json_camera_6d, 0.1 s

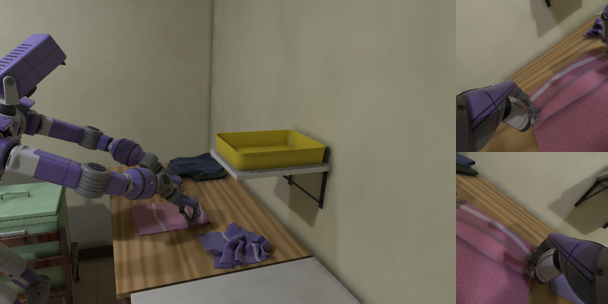R -160 283 1400, 5 94 34, 94 -16 31, 0, tips 16 45 122, 21 60 126, 4 55 124, -13 50 121. L -247 216 1604, 5 94 33, -93 16 -32, 0, tips 18 -45 122, 22 -61 126, 3 -52 124, -13 -50 122. Base. Camera 731, 4 -95 -30
{"right": {"position": [-0.160, 0.283, 1.400], "rotation": [-0.349, -0.300, 0.888, 0.936, -0.164, 0.313], "gripper": 0.000, "thumb": [0.016, 0.045, 0.122], "index": [0.021, 0.060, 0.126], "middle": [0.004, 0.055, 0.124], "ring": [-0.013, 0.050, 0.121]}, "left": {"position": [-0.247, 0.216, 1.604], "rotation": [0.355, 0.293, -0.888, -0.934, 0.162, -0.319], "gripper": 0.000, "thumb": [0.018, -0.045, 0.122], "index": [0.022, -0.061, 0.126], "middle": [0.003, -0.052, 0.124], "ring": [-0.013, -0.050, 0.122]}, "base": [0.000, 0.000, 0.000]}

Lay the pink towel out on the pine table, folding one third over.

{"right": {"position": [-0.161, 0.286, 1.400], "rotation": [-0.349, -0.300, 0.888, 0.936, -0.151, 0.317], "gripper": 0.000, "thumb": [0.021, 0.080, 0.100], "index": [0.020, 0.031, 0.112], "middle": [0.005, 0.044, 0.119], "ring": [-0.013, 0.050, 0.121]}, "left": {"position": [-0.249, 0.219, 1.604], "rotation": [0.355, 0.295, -0.887, -0.934, 0.148, -0.325], "gripper": 0.000, "thumb": [0.022, -0.080, 0.099], "index": [0.019, -0.030, 0.111], "middle": [0.005, -0.042, 0.119], "ring": [-0.013, -0.050, 0.122]}, "base": [0.000, 0.000, 0.000]}
